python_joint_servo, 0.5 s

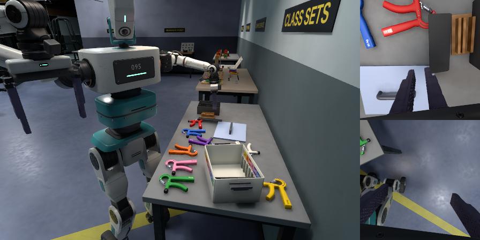R joints 15 117 10 122 -54 96 -147, 291 -369 386, 0 0 -100, 0 -100 0, 128. L joints 93 131 -104 116 -99 77 21, 159 595 134, 6 5 -100, -57 82 1, 20. Torso joints 393. Base. Camera 889 -494 606, -64 65 -40, 72 70 -1
right.servo_j([0.259, 2.036, 0.175, 2.128, -0.947, 1.682, -2.567])
right.gripper.move(0.128)
left.servo_j([1.631, 2.287, -1.811, 2.019, -1.730, 1.339, 0.361])
left.gripper.move(0.020)
torso.move(0.393)
base.move(0.000, 0.000, 0.000)

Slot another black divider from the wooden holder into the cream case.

right.servo_j([0.260, 2.030, 0.167, 2.136, -0.955, 1.677, -2.564])
left.servo_j([1.635, 2.323, -1.802, 1.589, -1.622, 1.377, -0.161])
torso.move(0.396)
